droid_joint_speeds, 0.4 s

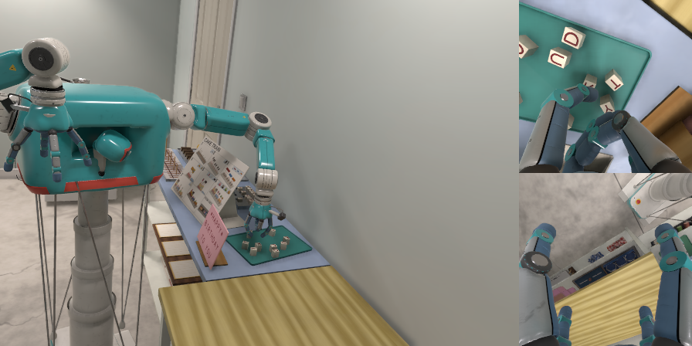R joints 92 52 -50 93 104 -115 -24, 443 -197 441, 0 0 -100, 0 100 0, 126, tips 0 -73 123, 72 0 123, 0 72 123, -72 0 123. L joints 19 86 -42 111 -102 68 4, 334 476 83, 0 0 -100, 89 -46 0, 0, tips 0 -24 80, 20 0 123, 0 5 97, -20 0 124. Torso joints 537. Base. Camera 1288 -327 759, -73 59 -34, 58 80 15

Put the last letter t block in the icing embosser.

[0.00, 0.00, 0.00, -0.01, 0.00, 0.00, -0.01, 0.00, 0.000, 0.000, 0.000, 0.000, 0.000, 0.000, 0.000, 0.000, 0.000, 0.000, 0.000, 0.000, 0.04, -0.22, -0.09, -0.14, -0.15, 0.01, -0.08, 1.00, 0.000, 0.000, 0.000, 0.000, 0.000, 0.000, 0.000, 0.000, 0.000, 0.000, 0.000, 0.000, 0.000, 0.000, 0.000, 0.000]
